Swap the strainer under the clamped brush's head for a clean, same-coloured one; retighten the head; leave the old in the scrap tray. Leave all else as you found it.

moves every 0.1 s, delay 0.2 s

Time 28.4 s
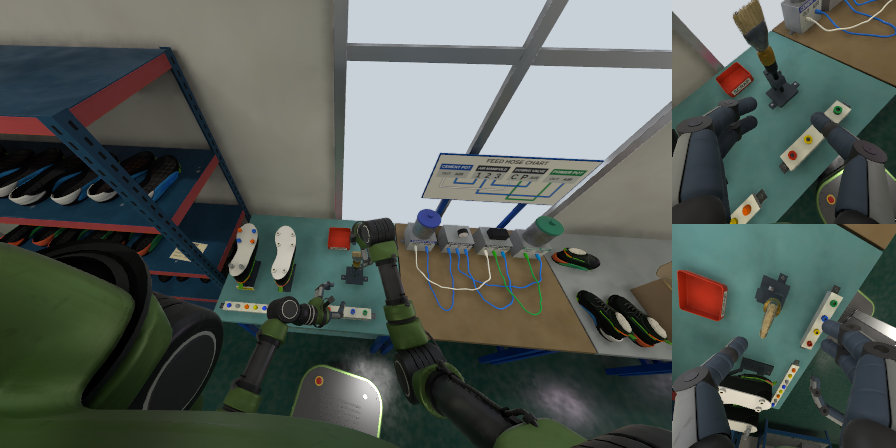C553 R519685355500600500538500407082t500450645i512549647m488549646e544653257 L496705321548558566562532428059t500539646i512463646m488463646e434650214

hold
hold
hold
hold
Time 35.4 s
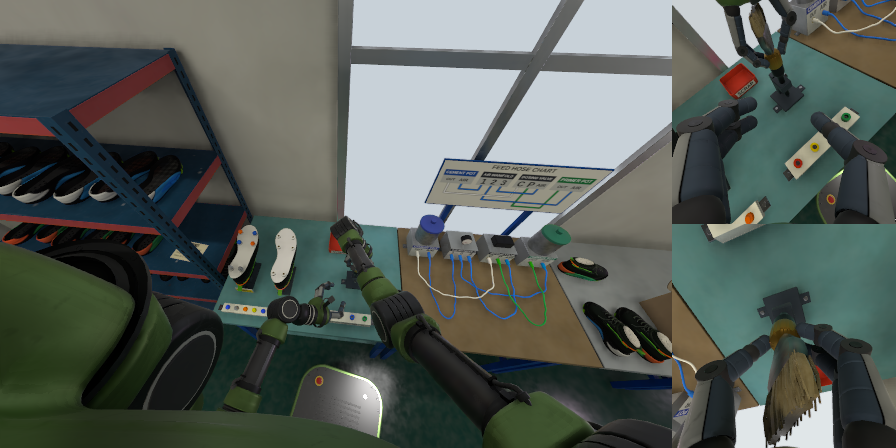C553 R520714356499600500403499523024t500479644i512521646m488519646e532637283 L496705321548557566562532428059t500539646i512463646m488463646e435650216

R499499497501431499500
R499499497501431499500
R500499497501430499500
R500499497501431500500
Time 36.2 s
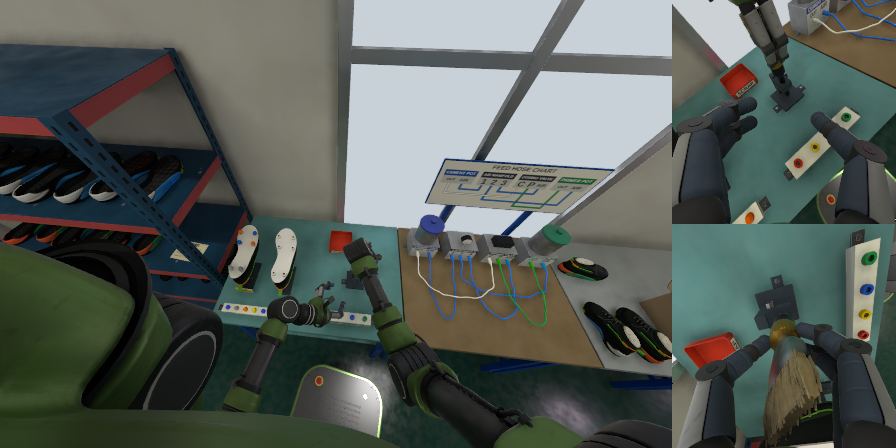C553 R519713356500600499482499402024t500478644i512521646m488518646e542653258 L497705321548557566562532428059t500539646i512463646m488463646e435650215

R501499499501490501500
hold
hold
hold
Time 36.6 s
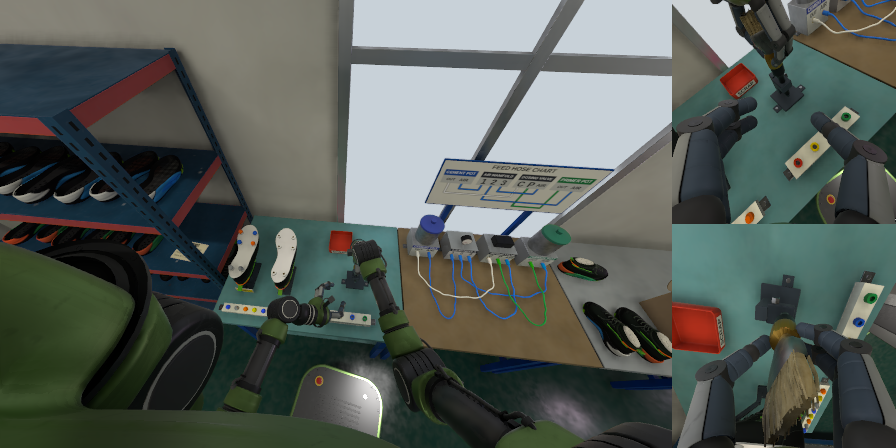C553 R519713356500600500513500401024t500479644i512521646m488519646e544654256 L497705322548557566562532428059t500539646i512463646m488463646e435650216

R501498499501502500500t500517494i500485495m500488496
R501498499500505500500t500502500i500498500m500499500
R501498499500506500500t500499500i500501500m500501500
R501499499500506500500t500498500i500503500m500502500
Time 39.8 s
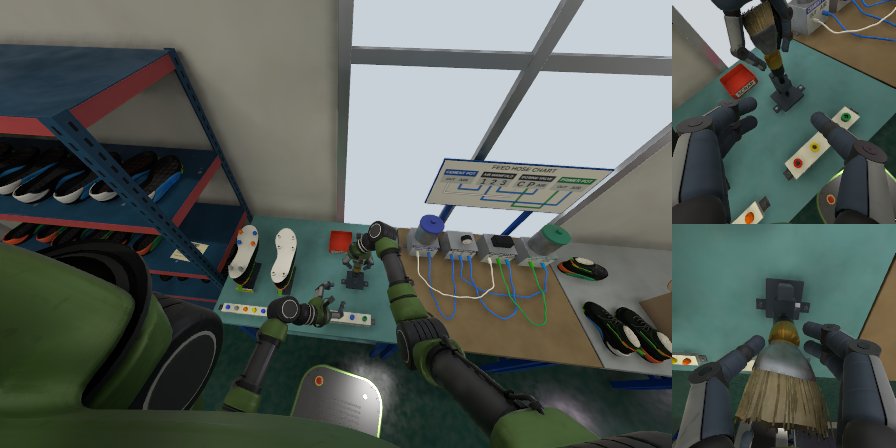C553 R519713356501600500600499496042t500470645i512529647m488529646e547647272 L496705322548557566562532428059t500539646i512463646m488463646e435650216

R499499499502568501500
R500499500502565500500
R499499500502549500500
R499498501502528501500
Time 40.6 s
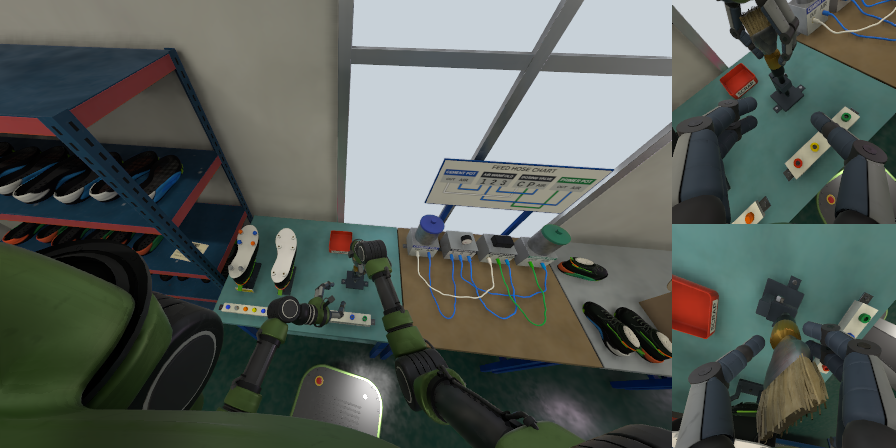C553 R519713357500600501536501407042t500470645i512529647m488529646e546654256 L497705322548557566562532428059t500539646i512463646m488463646e435650216

hold
R500499499500498500500t500505500i500495500m500496500
R500499499500495500500
R500499499500494500500t500505500i500495500m500496500
R501499499500495500500t500505500i500495500m500496500
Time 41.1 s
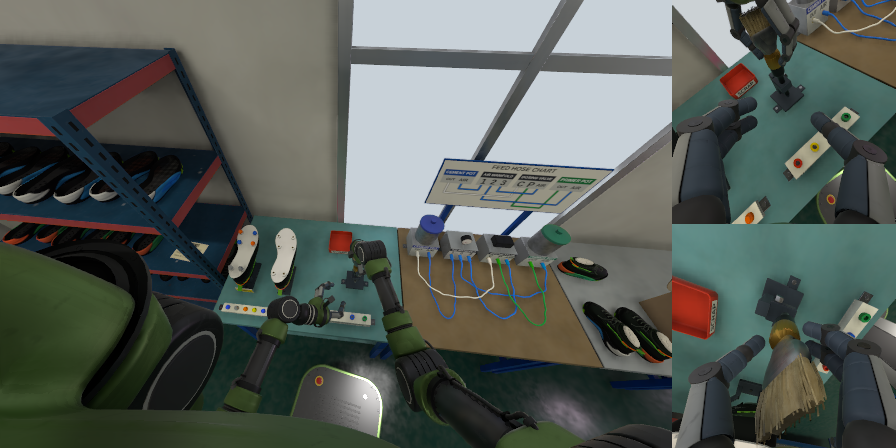C553 R519713356500600501536501407041t500471645i512528647m488529646e546655255 L497705322548557566562532428059t500539646i512463646m488463646e435650216

R500499499500496500500t500505500i500495500m500496500
R500500499500495500500t500505500i500495500m500496500
R500500499500490500500t500499500i500499500m500496500
R500500498500483500500m500496501
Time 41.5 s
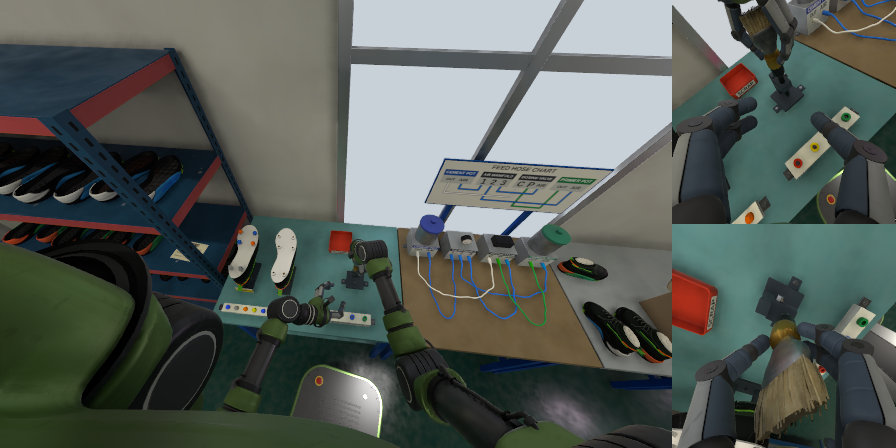C553 R519713356500600501541501409029t500477645i512522647m488524646e546654256 L497705322548557566562532428059t500539646i512463646m488463646e435650216

R500500498500466500500t500504499i500496499m500499500
R500499499500450500500t500512497i500492498m500496499
R501499499500438500500t500515495i500490497m500495498
R500499499500433500500t500515495i500490497m500493498
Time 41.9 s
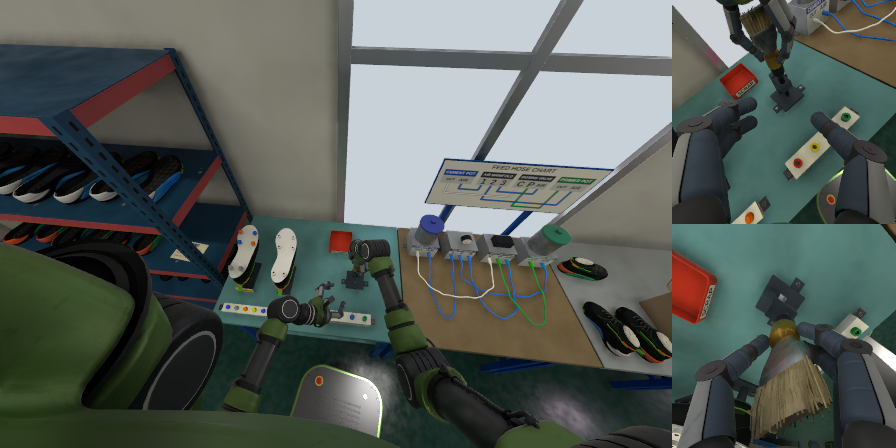C553 R519713356500600500558500419029t500476646i512522647m488521647e546654257 L497705322548557566562532428059t500539646i512463646m488463646e435650216

R500499499500430501500t500516494i500488496m500492497
R501499499500429501500t500517494i500487496m500491497
R501498499500429501500
R501498499499429501500t500516494
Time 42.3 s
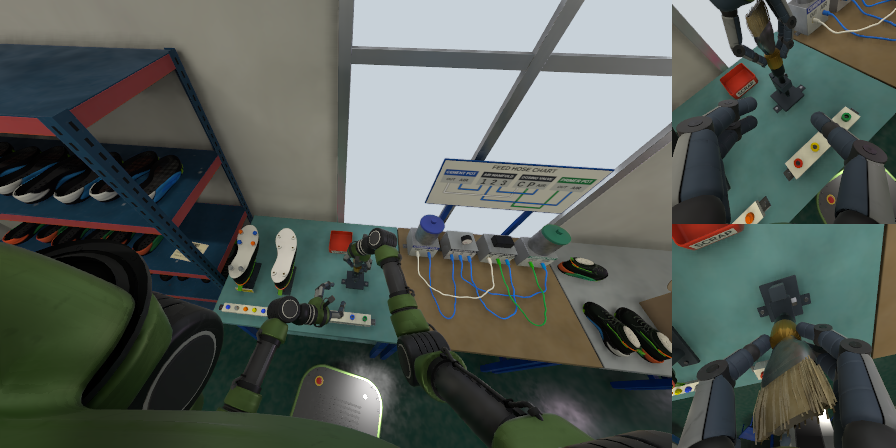C553 R519713356501600500598499481025t500479645i512521647m488521646e547650267 L497705322548557566562532428059t500539646i512463646m488463646e435650216

R501498499499430501500
R501498500499430500500
R500498500499430500500
R500498499499429499500
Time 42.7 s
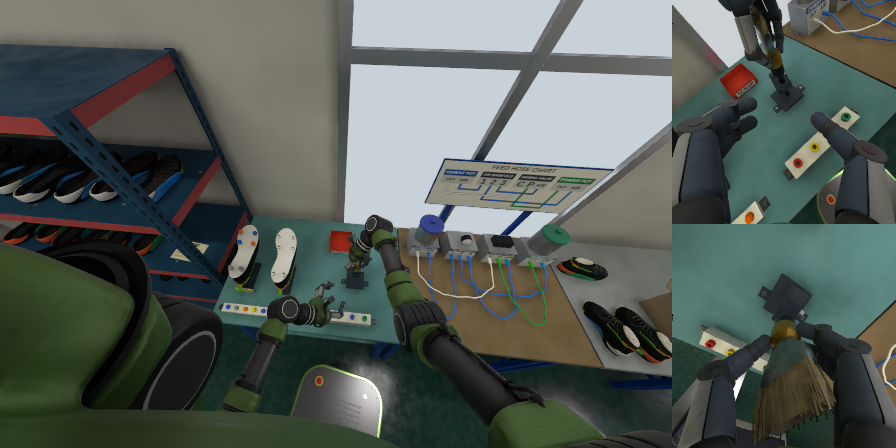C553 R519713356500600501580499561025t500479645i512521647m488520646e545640282 L497705322548557567562532428059t500539646i512463646m488463646e435650216

R500498500499429499500
R500498500499429499500
R500498499500429499500
R500498499500429499500
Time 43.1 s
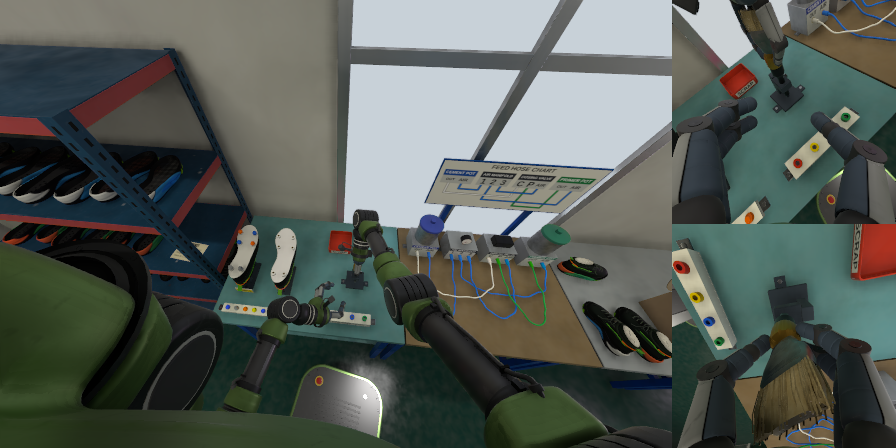C553 R519713356499600501509500600025t500478645i512521647m488520646e538629293 L496705322548557567562532428059t500539646i512463646m488463646e435650216

R500498499500429499500
R499498499500429499500
R499499499501429498500
R499499499501429498500
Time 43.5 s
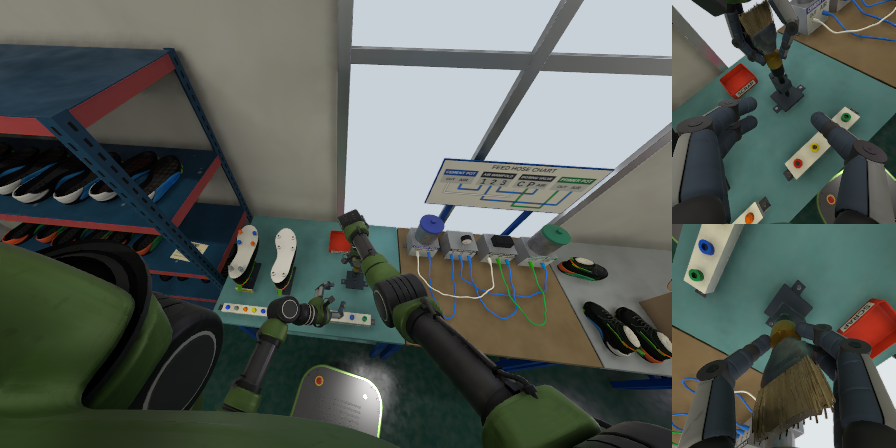C553 R520713356498600500432499574025t500478645i512521647m488520646e532630290 L496705322548557566562532428059t500539646i512463646m488463646e435650216

R499498499501429499500
R499498499501429499500
R499498499502428499500
R499499498502428499500
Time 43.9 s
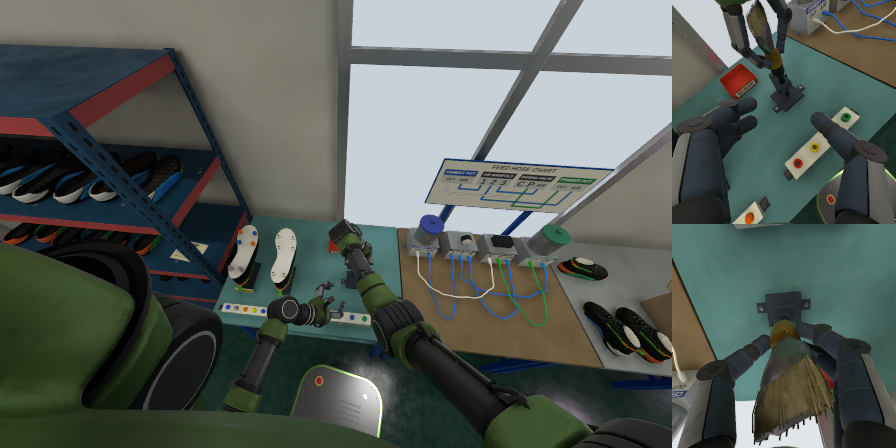C553 R519713356499600499400499499025t500478645i512521647m488520646e533641277 L496705321548557566562532428059t500539646i512463646m488463646e435650216

R499499498502429500500
R499499498502429500500
R500498498502431500500
R500498498502434500500
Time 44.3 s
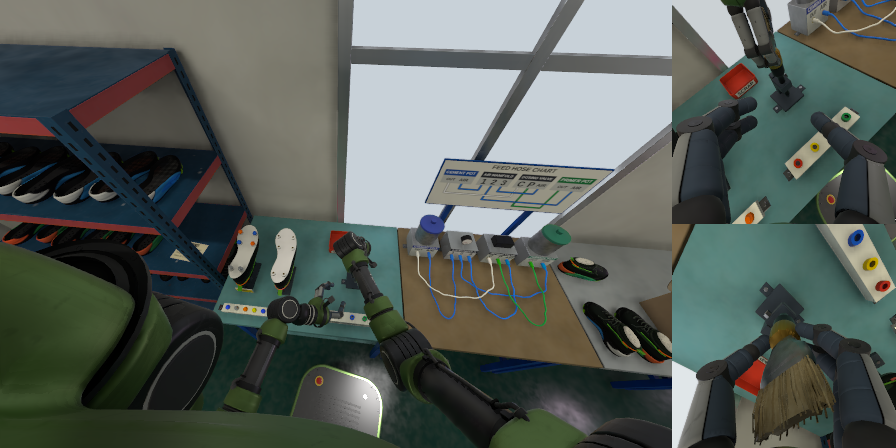C553 R519713356500600498434498425025t500478645i512520647m488520646e538650263 L496705321548557566562532428059t500539646i512463646m488463646e435650215

R500498499503450501500
hold
R500498499502489501500
hold
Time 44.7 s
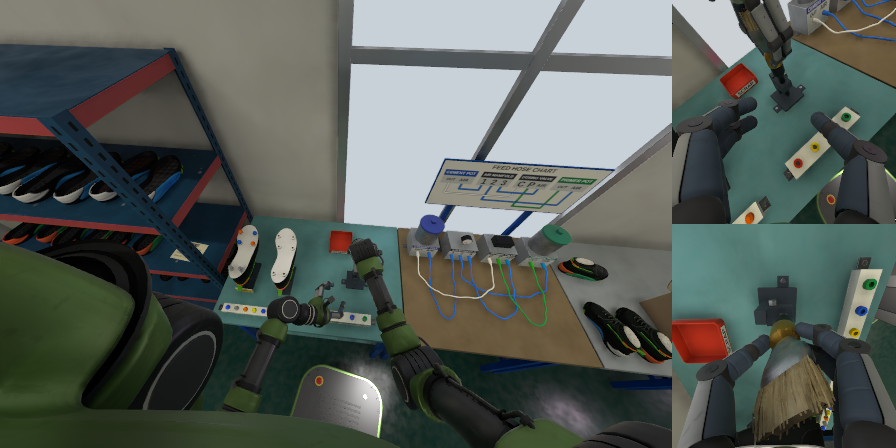C553 R519713356501600499504499400025t500478645i512520647m488520646e544654256 L496705321548557566562532428059t500539646i512463646m488463646e435650215

hold
hold
R501498499500502500500t500511497i500492498m500494498
R501498499500504500500t500503500i500498500m500499500
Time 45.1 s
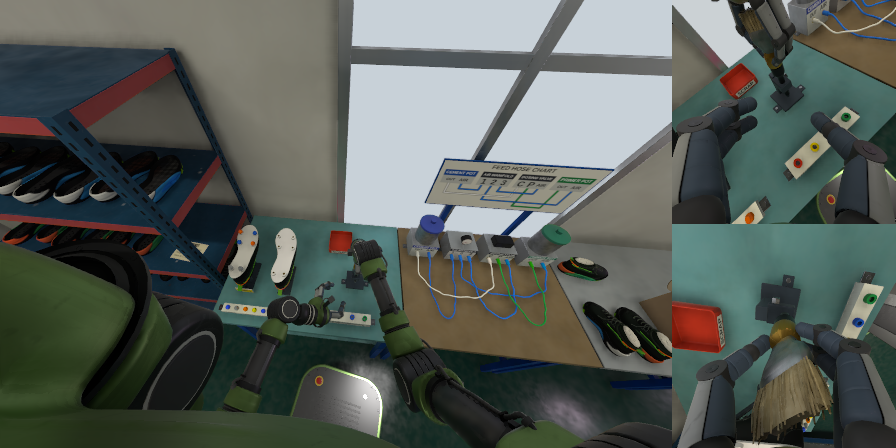C553 R519713356500600500514500401025t500478645i512521647m488520646e544654255 L496705322548557566562532428059t500539646i512463646m488463646e435650216

R501498499500505500500t500499500i500501500m500501500
R500499499500506500500t500498500i500502500m500502500
R500499499500512500500t500497500i500503500m500503500
R500499498500520500500t500495500i500506500m500505500
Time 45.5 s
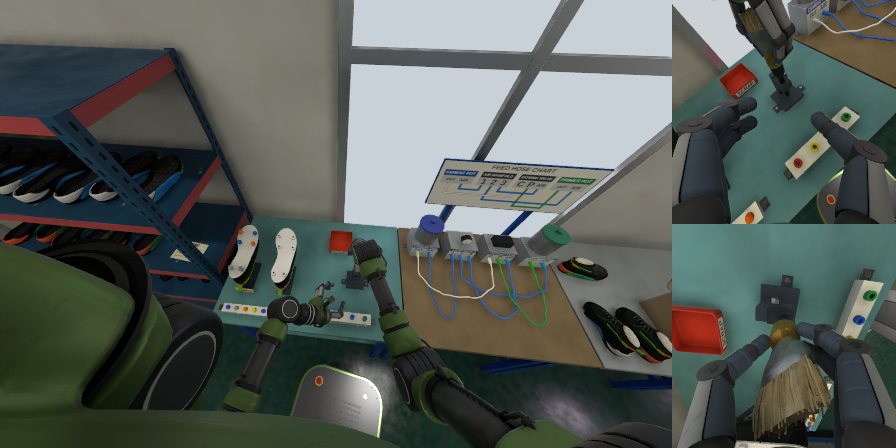C553 R519713356500600500509500400028t500476646i512522647m488522646e544654256 L497705322548557566562532428059t500539646i512463646m488463646e435650216

R501500498500537500500t500494500i500507500m500506500
R501500498500553500500i500505499
R501499499501564499500m500503500
R500498500501569499500
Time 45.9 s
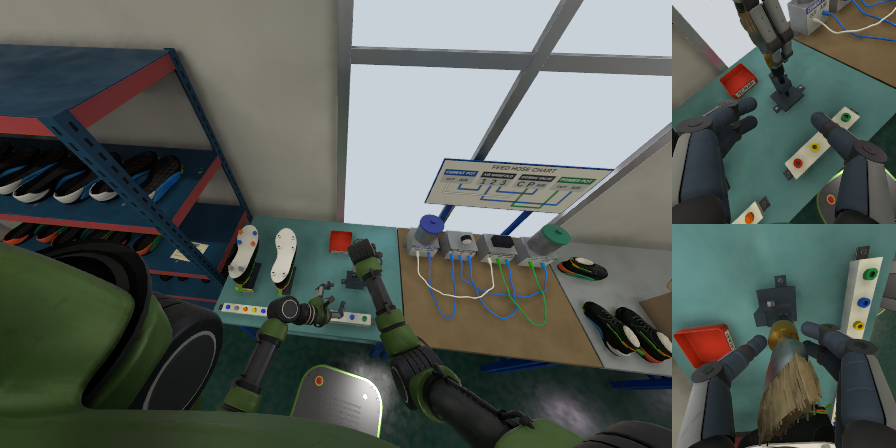C553 R519713356500600499480499402039t500471646i512528647m488527646e543654257 L496705322548557566562532428059t500539646i512463646m488463646e435650216

R500498501501570499500m500501500
R500498500501571499500
R500499500500571499500
R500499499500570499500
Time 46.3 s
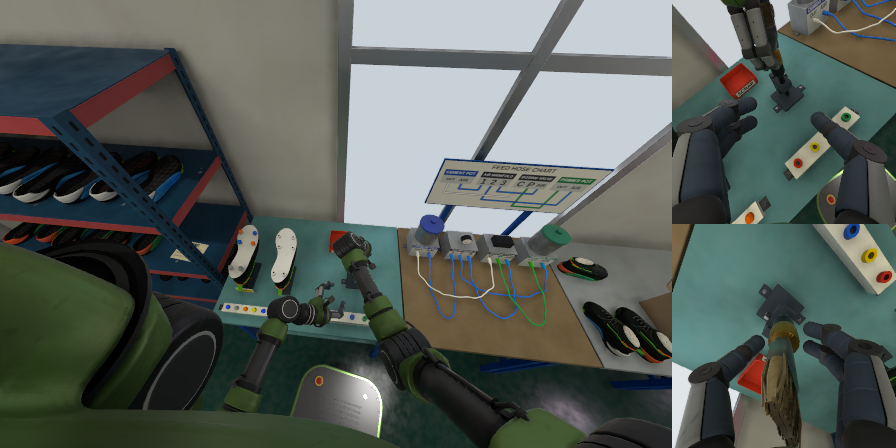C553 R520713356499600499415499447042t500470646i512529646m488529646e537649265 L497705322548557566562532428059t500539646i512463646m488463646e435650216

R501498499500570499500
R501498498499570500500
R502498498499570500500
R502498498499570500500
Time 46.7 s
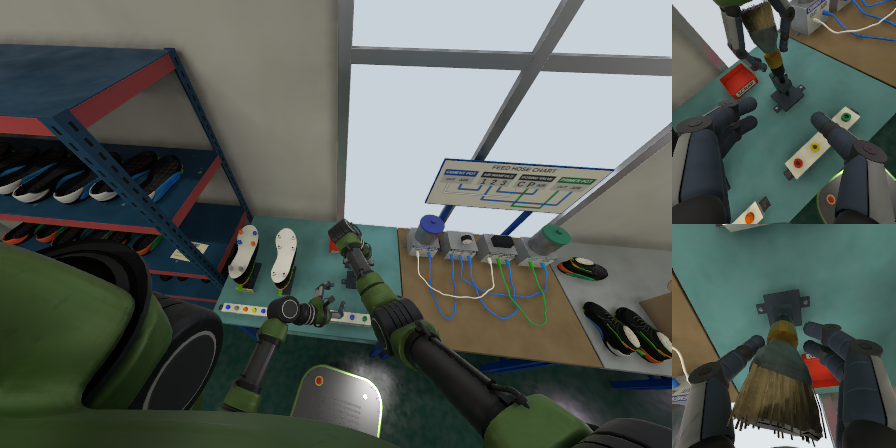C553 R519713356500600500404500527043t500470646i512529646m488529646e532639280 L497705322548557566562532428059t500539646i512463646m488463646e435650216

R502499499499570500500
R501499499499570500500
R501498498499571500500
R501498497499571500500
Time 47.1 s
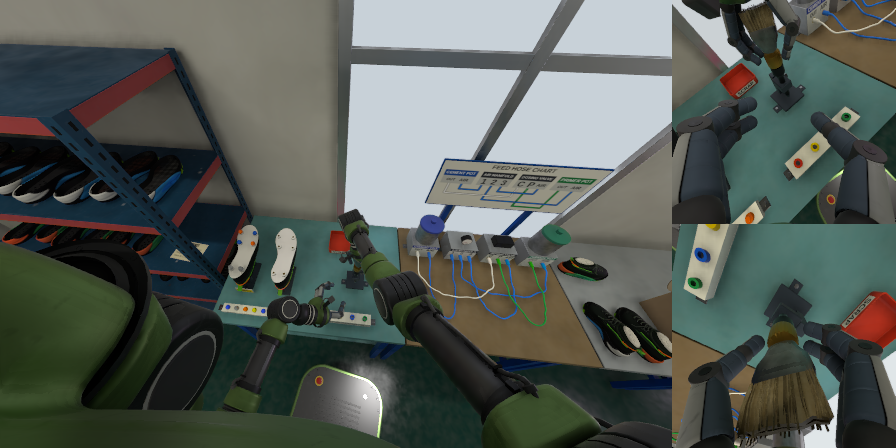C553 R519713356499600500456500590043t500470646i512529646m488529646e533628292 L497705322548557566562532428059t500539646i512463646m488463646e435650216

R501498497500570500500
R501499497500570501500
R501499498500570501500
R500499498500570501500
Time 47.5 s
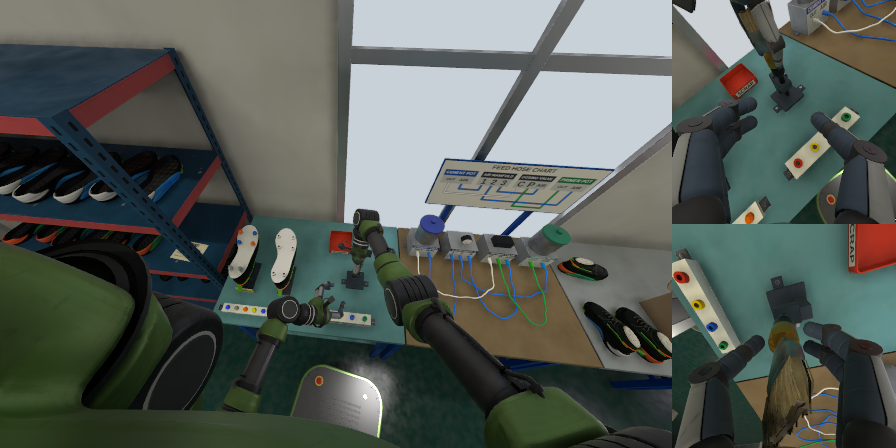C553 R519713356501600501537499593043t500470646i512529646m488529646e540631291 L496705321548557566562532428059t500539646i512463646m488463646e435650215

R500499498500570501500
R500499498500571501500
R500499498500571501500
R500499498500570501500
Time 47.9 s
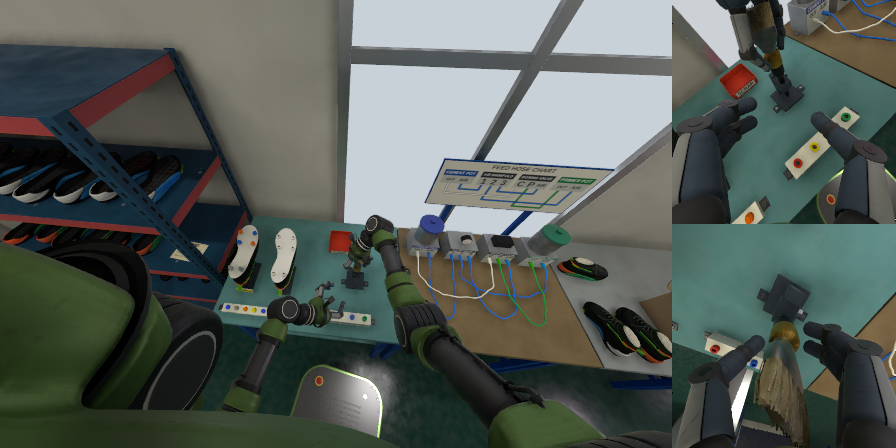C553 R519713356501600500594499535043t500470646i512529646m488529646e546642279 L496705322548557566562532428059t500539646i512463646m488463646e435650216

R499499498501570501500
R499499499501570501500
R499499499501568501500
R499499500501564500500
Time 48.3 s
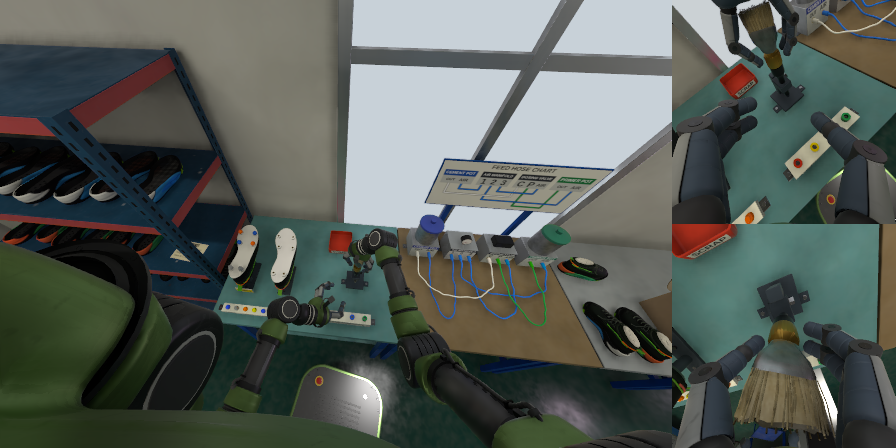C553 R519713356501600499589499453043t500470646i512529646m488529646e547651264 L496705322548557566562532428059t500539646i512463646m488463646e435650216

R499499500502547500500
R499498501502526500500
hold
hold
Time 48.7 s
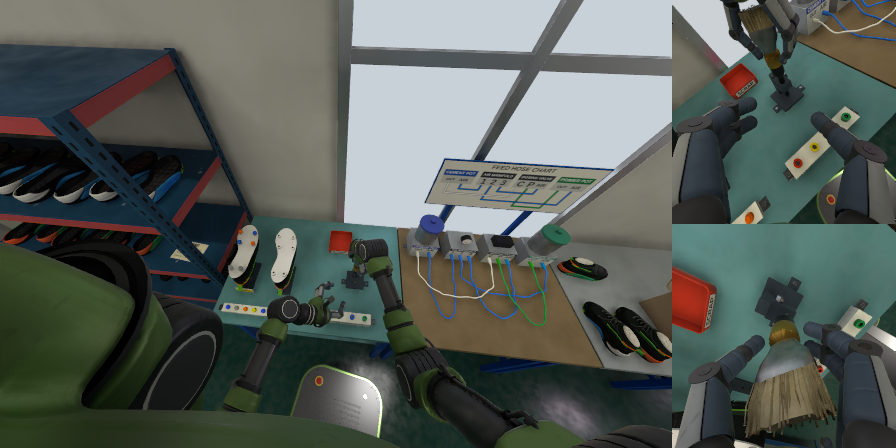C553 R519713356500600500540500408043t500470646i512529646m488529646e546654256 L497705322548557566562532428059t500539646i512463646m488463646e435650216

hold
R500500498
Rt500505500i500496500m500495500
R500500498500497500500
R500500498500495500500t500505500i500496500
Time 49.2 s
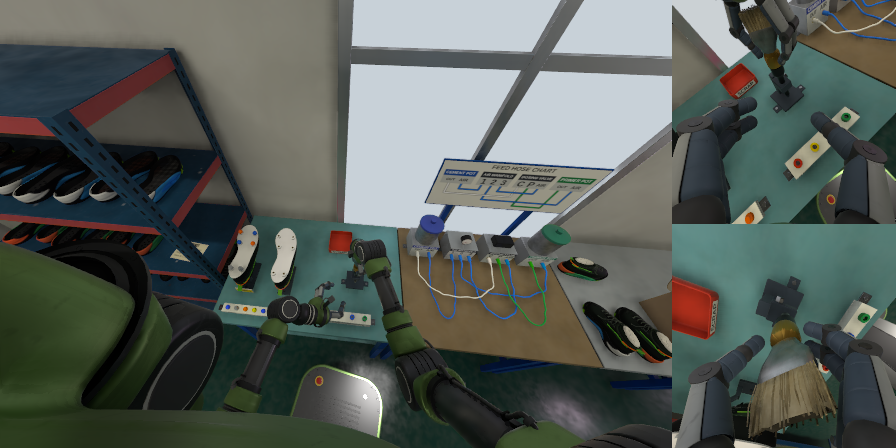C553 R519713356500600500535500406043t500470646i512529646m488529646e545654256 L496705322548557566562532428059t500539646i512463646m488463646e435650216

R500500498500495500500t500505500i500496500m500495500
R501500498500495500500t500505500i500496500m500495500
R501500498500496500500t500505500i500496500
R501500498500494500500t500499500i500496500m500495500
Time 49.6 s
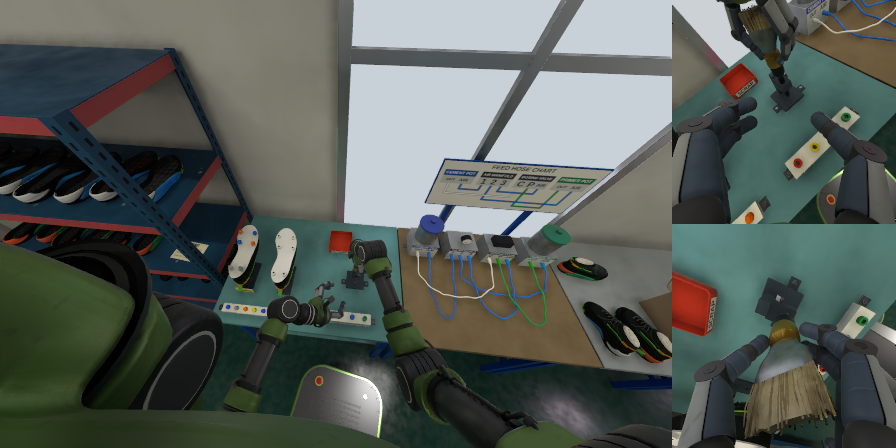C553 R519713356500600500540500408031t500476646i512524646m488523646e546654256 L497705322548557566562532428059t500539646i512463646m488463646e435650216

R500500498500489500500i500496500m500501500
R500500498500478500500t500503499i500499500m500499500
R500499499500461500500t500511497i500497499m500496499
R500499499500446500500t500515495i500494498m500492497
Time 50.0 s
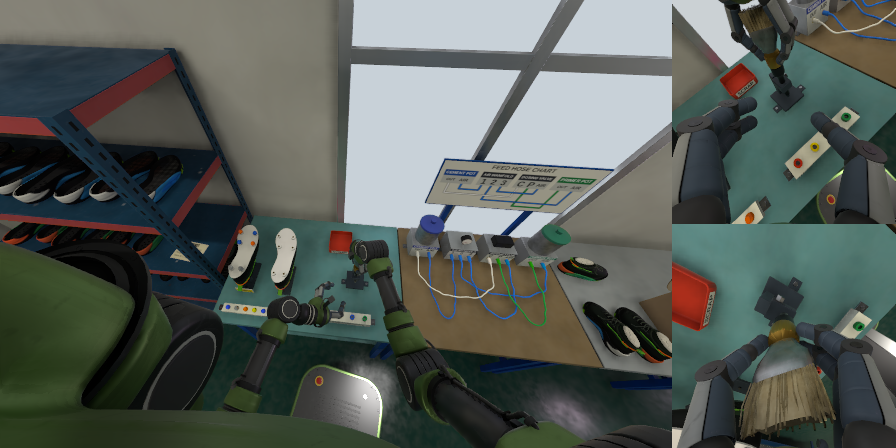C553 R519713356501600500549500413029t500475646i512521646m488521647e546654256 L497705322548557566562532428059t500539646i512463646m488463646e435650216

R500499499500436501500t500510497i500496499m500495498
R500499498500431501500t500511497i500495499m500494498
R500498498500430501500t500512497i500494498m500493498
R500498498499429501500i500493498m500492498
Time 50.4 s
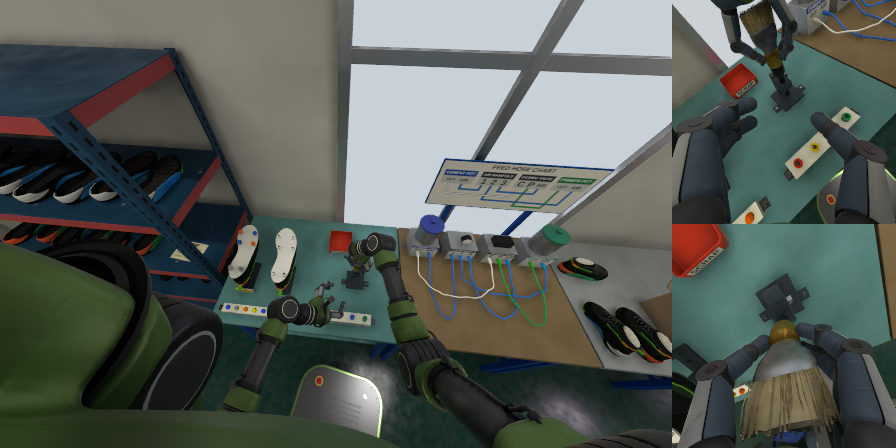C553 R519713356501600500591499458026t500477645i512521646m488520646e547652261 L497705322548557566562532428059t500539646i512463646m488463646e435650216

R500499499499429501500t500512496
R500499499499430501500i500492497
R500498499499430501500t500513495i500491497m500490497
R500498498499430500500t500515495i500489497m500488497
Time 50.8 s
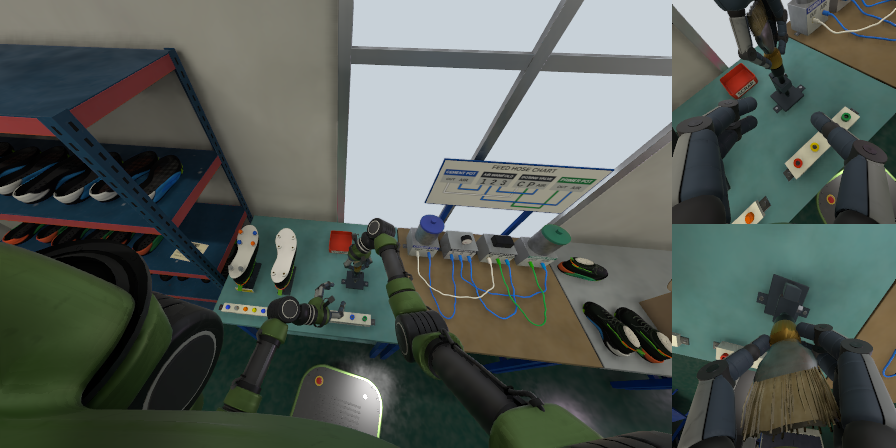C553 R519713356501600501592499539025t500478645i512521646m488520646e546645276 L496705322548557567562532428059t500539646i512463646m488463646e435650216

R500498499499430500500t500516495m500487496
R500499499499430500500
R500499500500429500500
R500499499500429500500i500489496
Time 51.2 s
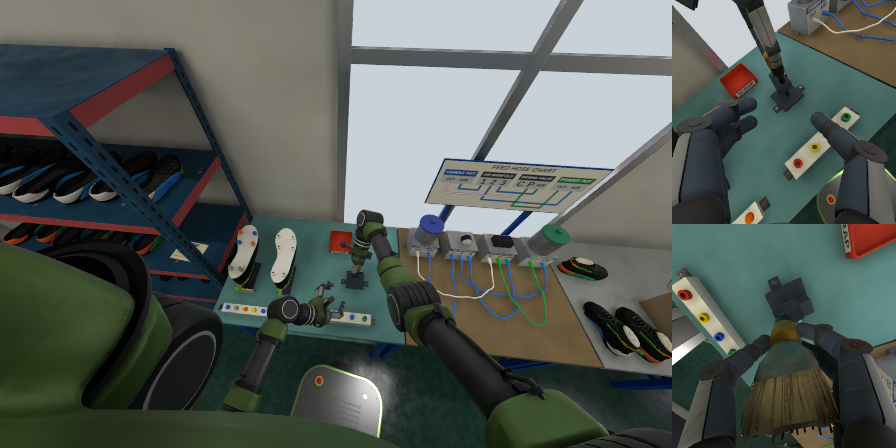C553 R519713355500600501543500590025t500479645i512521646m488520646e541633289 L496705322548557567562532428059t500539646i512463646m488463646e435650216

R500499499500429499500
R500498498500429499500
R499499498500429499500
R499499498501429499500
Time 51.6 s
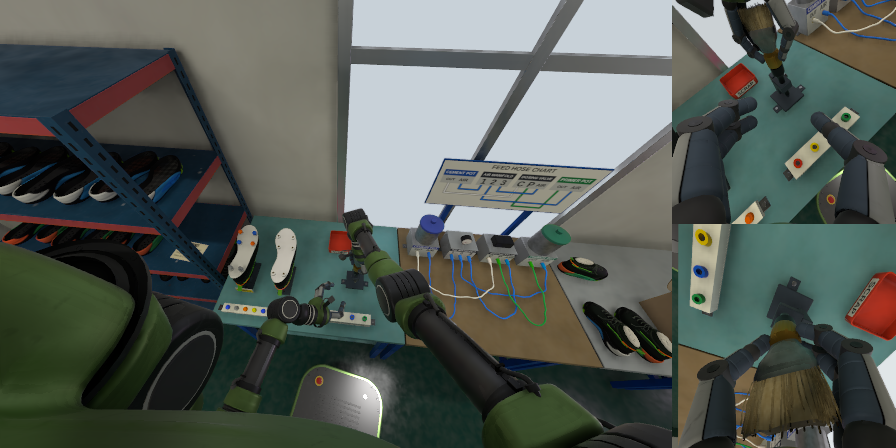C553 R520713356499600500453500588025t500479645i512521646m488520646e534628293 L496705321548557566562532428059t500539646i512463646m488463646e435650216

R499499498501429499500
R499498498501429499500
R499499498501428499500
R499499498501428499500
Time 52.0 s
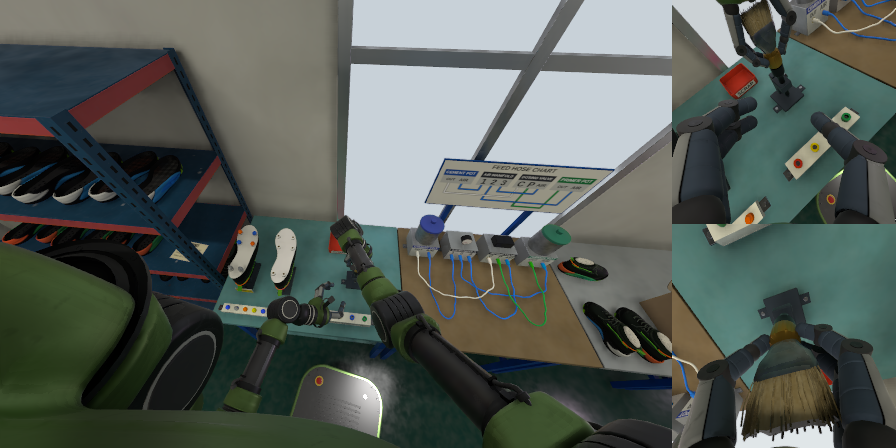C553 R520713356499600499403499524025t500478645i512521646m488520646e532637282 L496705321548557566562532428059t500539646i512463646m488463646e435650215

R499499498502428499500
R500499497502429500500
R500499497502429500500
R500499497502430501500
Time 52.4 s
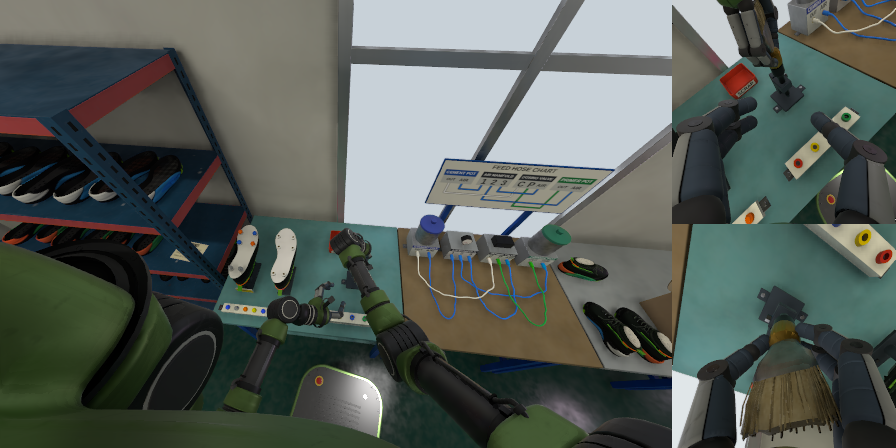C553 R519713356500600498417499444025t500478646i512520646m488519646e535647268 L496705321548557566562532428059t500539646i512463646m488463646e435650215

R500499497502431501500
R500498498502437501500
R500497498503456501500
R500495498502477501500
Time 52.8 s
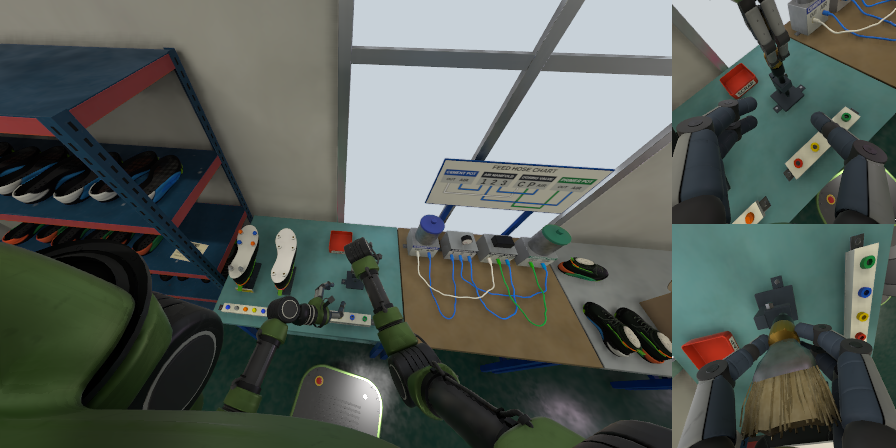C553 R519713356501600498485498401025t500477646i512520646m488519646e542653257 L496705321548557566562532428059t500539646i512463646m488463646e435650215

hold
hold
hold
hold
